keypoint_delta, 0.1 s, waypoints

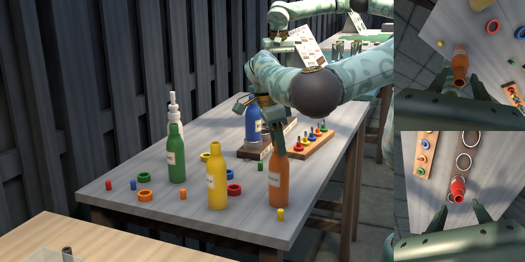R 286 347 1680, 0 99 13, -100 0 -2, 58. L 191 424 1091, 19 98 2, -6 -1 100, 54. Base. Camera 593, -2 32 95, 100 5 0

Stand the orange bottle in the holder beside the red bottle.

R500500500510501499490501498 L500500500503500446497499554
